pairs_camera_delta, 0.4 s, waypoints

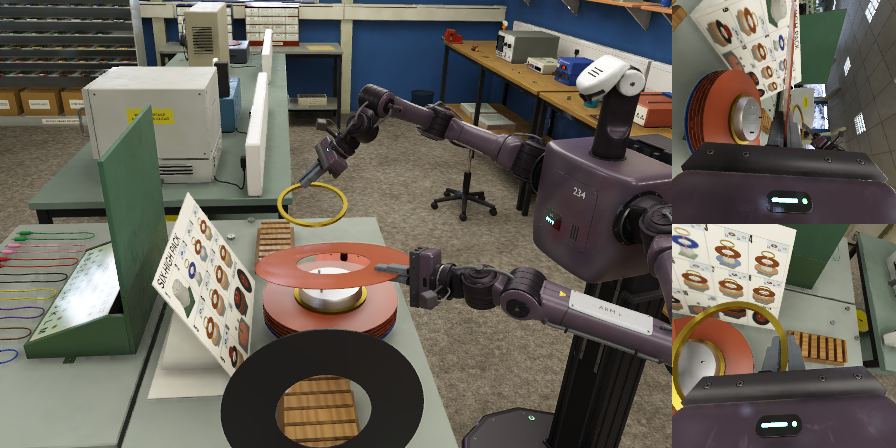R -82 -114 1484, -72 63 30, -25 -63 73, 9. L 93 95 1134, -83 -10 55, -4 -97 -22, 2. Base. Camera 1680, 2 -90 -44

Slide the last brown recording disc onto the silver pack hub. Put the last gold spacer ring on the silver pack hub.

R: position x=+18 y=+51 z=-29 rotation rx=-7.4 ry=-0.1 rz=-1.1 grip=-9 | L: position x=-9 y=+26 z=+100 rotation rx=+8.9 ry=+3.5 rz=+3.5 grip=-2 | base forward=+0 left=+0 turn_left=+0.0
